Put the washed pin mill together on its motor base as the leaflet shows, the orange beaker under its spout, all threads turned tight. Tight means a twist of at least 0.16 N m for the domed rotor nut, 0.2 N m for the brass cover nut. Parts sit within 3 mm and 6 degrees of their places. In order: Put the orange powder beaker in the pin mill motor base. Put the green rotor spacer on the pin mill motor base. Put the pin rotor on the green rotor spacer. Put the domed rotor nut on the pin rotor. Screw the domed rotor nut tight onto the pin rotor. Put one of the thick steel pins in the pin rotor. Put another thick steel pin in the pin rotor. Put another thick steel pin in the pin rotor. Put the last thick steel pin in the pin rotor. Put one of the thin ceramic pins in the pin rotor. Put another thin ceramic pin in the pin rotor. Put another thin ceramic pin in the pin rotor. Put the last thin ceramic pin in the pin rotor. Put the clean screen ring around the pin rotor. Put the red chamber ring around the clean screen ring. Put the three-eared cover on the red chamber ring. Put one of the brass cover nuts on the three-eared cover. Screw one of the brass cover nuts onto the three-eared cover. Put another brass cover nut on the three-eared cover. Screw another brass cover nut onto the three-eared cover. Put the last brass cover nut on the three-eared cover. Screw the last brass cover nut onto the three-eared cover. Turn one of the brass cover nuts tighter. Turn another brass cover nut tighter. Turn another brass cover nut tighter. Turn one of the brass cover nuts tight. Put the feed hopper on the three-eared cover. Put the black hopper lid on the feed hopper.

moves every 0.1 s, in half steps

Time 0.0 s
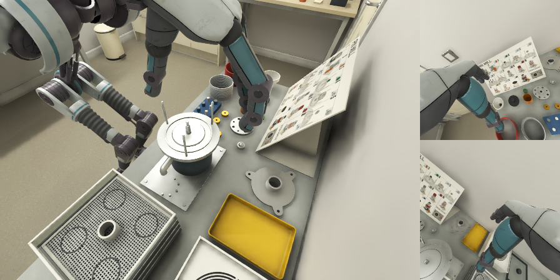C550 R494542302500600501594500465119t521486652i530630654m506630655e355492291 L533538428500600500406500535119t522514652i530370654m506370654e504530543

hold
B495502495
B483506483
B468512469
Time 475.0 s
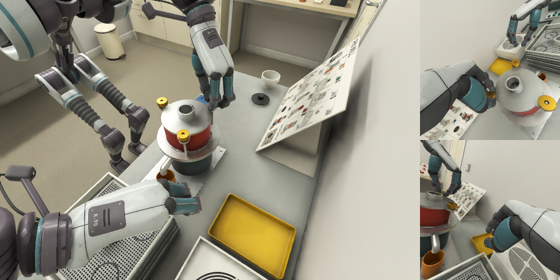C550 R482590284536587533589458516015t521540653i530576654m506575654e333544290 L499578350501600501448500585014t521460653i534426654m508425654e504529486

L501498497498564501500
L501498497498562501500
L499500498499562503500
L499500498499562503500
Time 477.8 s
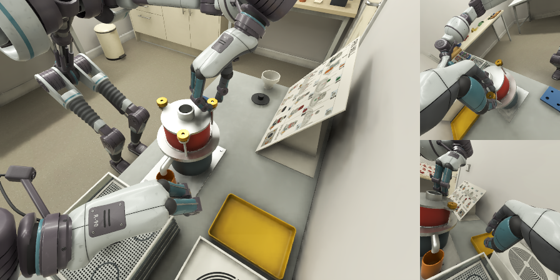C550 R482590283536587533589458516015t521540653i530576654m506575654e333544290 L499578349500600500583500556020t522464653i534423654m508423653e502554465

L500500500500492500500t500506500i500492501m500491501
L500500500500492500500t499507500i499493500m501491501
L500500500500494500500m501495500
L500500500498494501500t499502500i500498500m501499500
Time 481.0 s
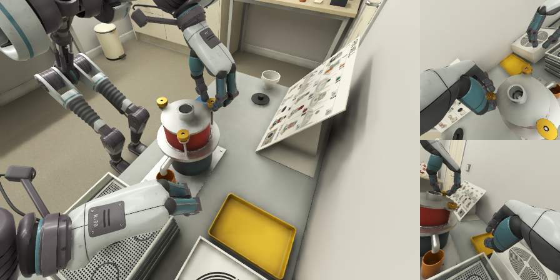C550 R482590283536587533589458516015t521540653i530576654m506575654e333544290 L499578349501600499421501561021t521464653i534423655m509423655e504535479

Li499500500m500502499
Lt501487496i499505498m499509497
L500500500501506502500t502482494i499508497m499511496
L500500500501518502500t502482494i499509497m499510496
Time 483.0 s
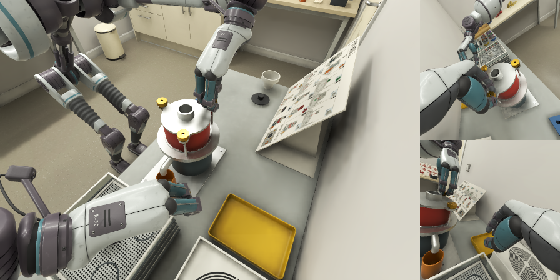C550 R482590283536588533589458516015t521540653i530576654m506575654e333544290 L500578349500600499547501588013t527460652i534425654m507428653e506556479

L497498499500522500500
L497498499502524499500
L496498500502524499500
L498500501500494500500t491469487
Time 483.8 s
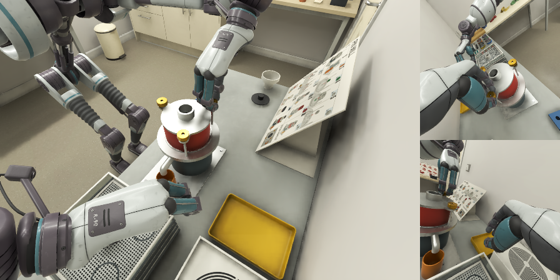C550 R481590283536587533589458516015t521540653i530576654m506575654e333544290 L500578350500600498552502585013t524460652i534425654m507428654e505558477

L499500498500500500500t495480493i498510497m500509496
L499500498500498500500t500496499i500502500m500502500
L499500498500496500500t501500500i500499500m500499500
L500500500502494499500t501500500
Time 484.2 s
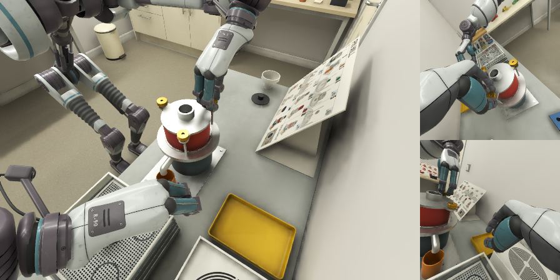C550 R481590283536587533589458516015t521540653i530576654m506575654e333544290 L500578349500600498550502586017t524463653i535424654m507427654e505558477

L500500500502492499500t500499499i500499499m500499499
L500500500500494500500t500500499i500499500m500499500
L500500500500494500500t500502499i500496500m500496500
L500500500500494500500t499507500i499492501m501488501
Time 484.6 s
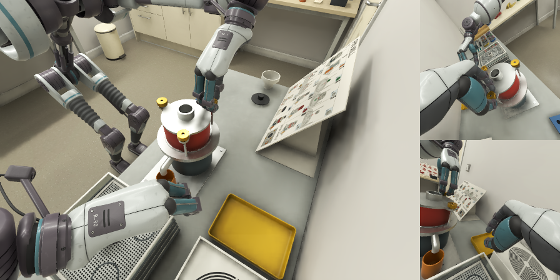C550 R481590283536587533589458516015t521540653i530576654m506575654e333544290 L500578349500600498546502589022t524465652i535421654m507423654e505557478

L500500500500492500500t497508501i499492501m501488501
L500500500500492500500t498505501m501493501
L500500500500494500500t498501501m501498500e501492508
L498500501500494500500t499499500
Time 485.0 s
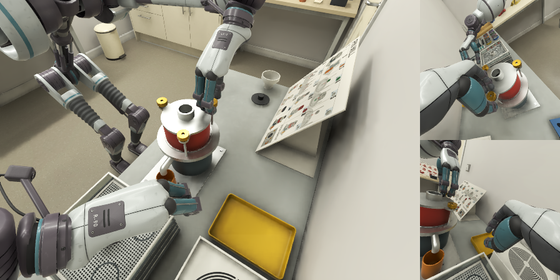C550 R481590283536587533589458516015t521540653i530576654m506575654e333544290 L500578349500600498542502591037t522471653i534414655m508414655e506557479

L498500501500494500500
L500500500
hold
hold
hold
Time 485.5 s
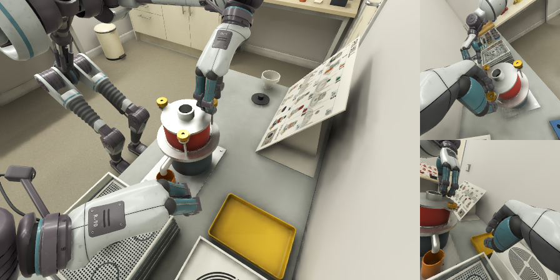C550 R481590283536587533589458516015t521540653i530576654m506575654e333544290 L500578349500600498540502592036t522470653i534414655m509414655e506556480

L500486500
L500472500t500501500i500499500m500499500
L496458500500494500500
L492454501500486500500i500499500
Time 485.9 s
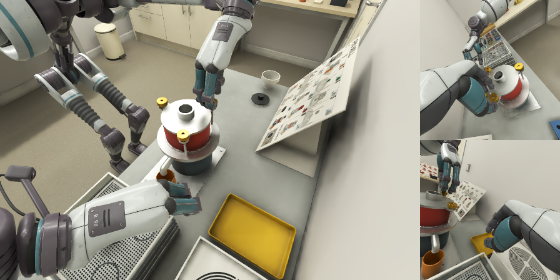C550 R482590283536587533589458516015t521540653i530576654m506575654e333544290 L499573349500600498538502592037t521471653i534414655m509413655e506554479

L489456500500474500500e501462513
L487466501500466500500e502460519
L483476501500462500500e501464523
L483480501500462500500
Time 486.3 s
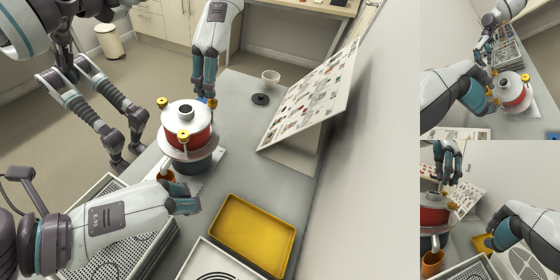C550 R481590283536587533589458516015t521540653i530576654m506575654e333544290 L497566349500600499516501599037t521471653i534413655m509413655e506546483

L482482499500462500500
L480484500500462500500
L478484500500460500500
L476486499500460500500
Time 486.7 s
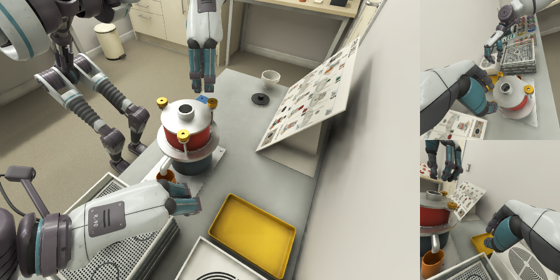C550 R482590283536587533589458516015t521540653i530576654m506575654e333544290 L493563349500600499492501600038t521471653i534413655m509413655e506540485

L476486499499462498500e494458501
L476488499499462498500e493462494
L474490500500462500500e492464491
L473494498500462500500
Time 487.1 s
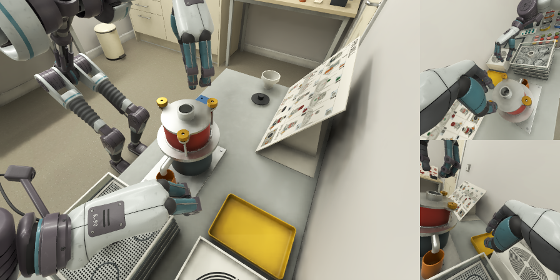C550 R481590283536587533589458516015t521540653i530576654m506575654e333544290 L488560349501600498461502592038t521471653i534413655m509413655e504532484

L473496498500462500500
L474496500500462500500
L474500500502462499500
L474502500502462499500
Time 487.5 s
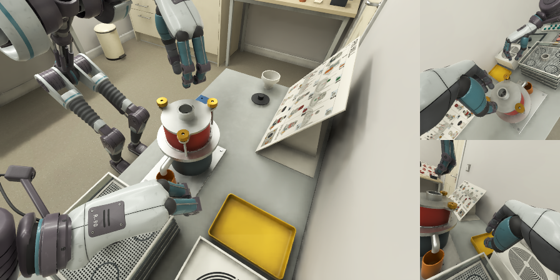C550 R481590283536587533589458516015t521540653i530576654m506575654e333544290 L482559349501600499436501577038t521471653i534413655m509413655e502526479

L473504498500460500500e483466464
L473506498500460500500
L476508499502462499500
L476510499502462499500
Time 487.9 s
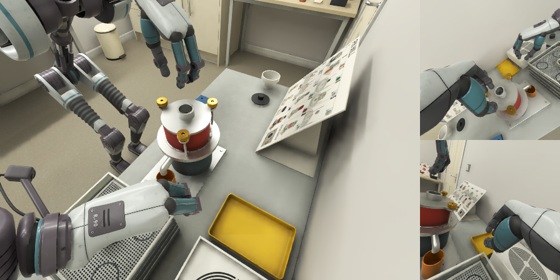C550 R481590283536587533589458516015t521540653i530576654m506575654e333544290 L477560349501600499417501556038t521471653i534413655m509413655e499521471

L476512499502462499500
L476514499502462499500
L478516499500462500500e479484457
L480516498500462500500e474470459
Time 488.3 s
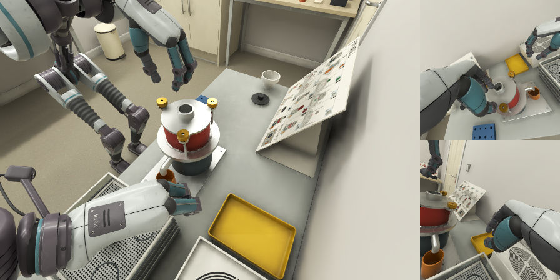C550 R482590283536587533589458516015t521540653i530576654m506575654e333544290 L472563349501600499405501531038t521471653i534413655m509413655e495518462

L480518500502462499500e468456461
L480518500502462499500e470466461
L485520500500462500500e470472461
L487526499501464502500e470470465
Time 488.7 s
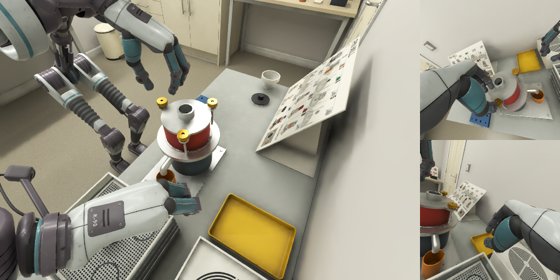C550 R481590283536587533589458516015t521540653i530576654m506575654e333544290 L468567349501600499400501503038t521471653i534413655m509413655e489511454

L489534500501472502500e478486468
L492540501502480499500e490504476
L496542500
L499534498500498500500
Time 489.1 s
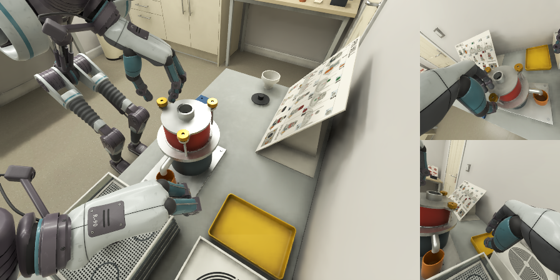C550 R481590283536587533589458516015t521540653i530576654m506575654e333544290 L466575349501600500401501487038t521471653i534413655m509413655e486510449

L500522500
hold
hold
hold
L500502500t500499500i500501500
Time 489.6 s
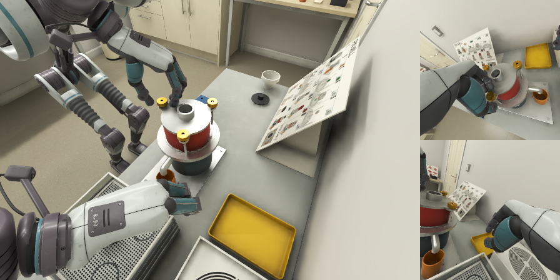C550 R481590283536587533589458516015t521540653i530576654m506575654e333544290 L466578349501600500401501487038t521471653i534413655m509413655e487512449

Lt500498500i500503500m500502500
L500502500500502500500t500495500i500506500m500505500
L500500500500504500500i500506500
L500500500500506500500t500496500i500506500m500505500
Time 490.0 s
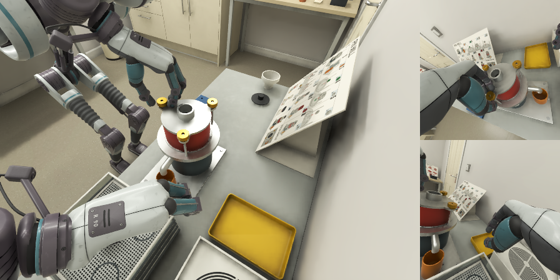C550 R482590283536587533589458516015t521540653i530576654m506575654e333544290 L466578349501600500401501488030t522468653i534417655m509416655e487512449

L500500500500506500500t500496500i500506500m500505500
L500500500500506500500i500506500m500505500
L500500500500506500500t500496500i500506500m500505500
Lt500496500i500501500m500505500
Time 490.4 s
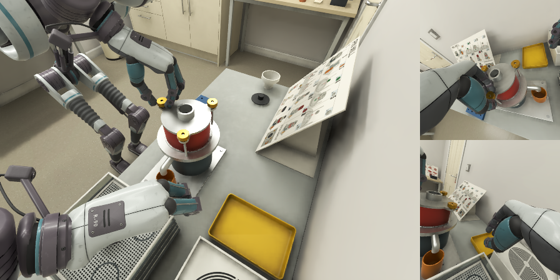C550 R482590283536587533589458516015t521540653i530576654m506575654e333544290 L466578349501600500400501493019t522464653i534425655m509422655e487513450

L498500501500502500500t500494498i499505498m500503498
Lt501480494i498511496m500509496
Lt502474491i497515495m499512494
hold
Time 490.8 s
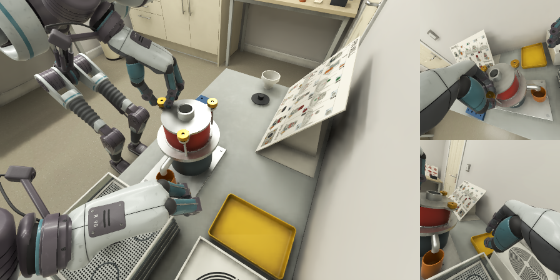C550 R482590283536587533589458516015t521540653i530576654m506575654e333544290 L466578349501600500400501494015t522461653i534426655m509424654e488513450

L500498500500506500500
L500498500500516500500m500511495
L500498500500530500500
L500498500500548500500
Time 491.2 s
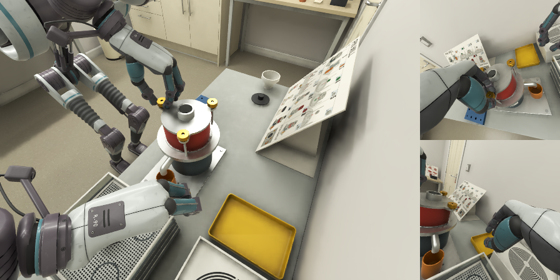C550 R482590283536587533589458516015t521540653i530576654m506575654e333544290 L466578349501600500401501510015t522460653i534426655m508424654e489513453

L501498502498558501500
L501498502498562501500t503474491i498514495
L500498500500562500500
L500498500501562502500t503471489i497516494m500513494
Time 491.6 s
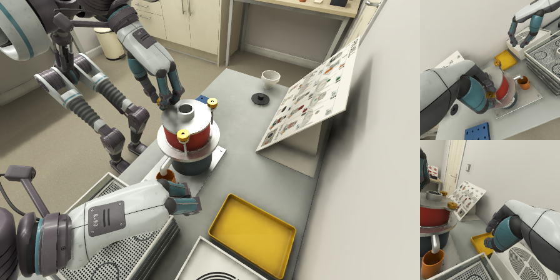C550 R482590283536587533589458516015t521540653i530576654m506575654e333544290 L466578349501600500415501552014t522460653i535427655m508424654e495517464

L502498499499562503500t503468487i496518493m500515493
L502498499498562501500t503466485i496518492m499516492
L500498500498562501500t503466486
L499498498500562500500
